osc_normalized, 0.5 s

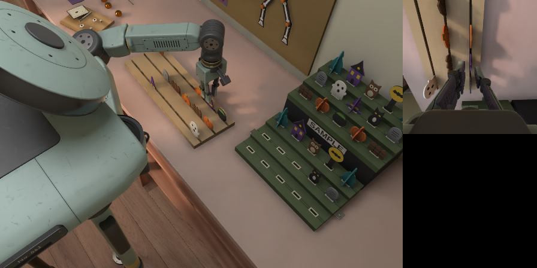R 617 97 888, 0 0 -100, 100 -10 0, 20. Base. Camera 73 -475 1800, 37 42 -83, 75 -66 1

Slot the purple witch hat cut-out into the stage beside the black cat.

[0.009, -0.005, -0.169, 0.000, 0.000, 0.000, 0.77, 0.000, 0.000, 0.000]
